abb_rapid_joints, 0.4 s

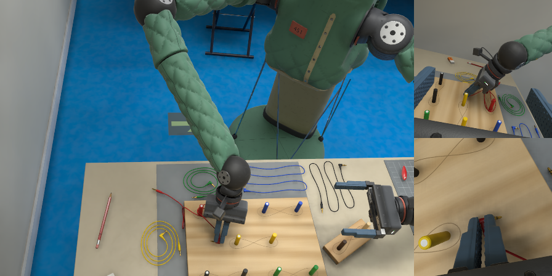R joints 107 14 -118 88 -97 49 57, 910 106 39, 43 18 -88, 38 -92 0, 6. L joints 49 73 -42 111 -36 31 -56, 771 343 252, 50 -86 -7, -86 -51 6, 110. Torso joints 503. Camera 1390 244 1122, -55 -26 -79, -53 85 9
T_ROB_R: MoveAbsJ [106.8,14.4,-118.4,87.7,-97.1,48.9,56.9], vmax, fine, tool0;
T_ROB_R: g_MoveTo 5.9;
T_ROB_L: MoveAbsJ [49.1,73.1,-41.5,111.5,-36.5,31.1,-56.1], vmax, fine, tool0;
T_ROB_L: g_MoveTo 110.0;
Set_torso [502.9];

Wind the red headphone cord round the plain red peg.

T_ROB_R: MoveAbsJ [106.8,14.4,-118.4,87.6,-96.9,49.0,56.8], vmax, fine, tool0;
T_ROB_R: g_MoveTo 17.9;
